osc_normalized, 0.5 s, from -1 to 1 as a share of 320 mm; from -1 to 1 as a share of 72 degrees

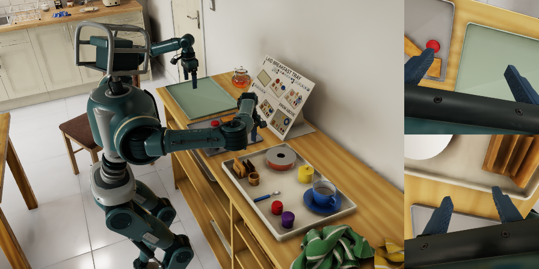R 510 -126 94, 2 1 -100, -89 -46 -2, 61. L 420 332 215, 0 0 -100, -1 100 0, 110. Base. Camera -90 -1250 976, 28 79 -55, 93 -37 -6

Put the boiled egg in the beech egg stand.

[-0.244, 0.342, -0.005, -0.001, 0.009, 0.177, -0.12, 0.000, 0.000, 0.000, 0.000, 0.000, 0.000, -1.00, 0.000, 0.000, 0.000]
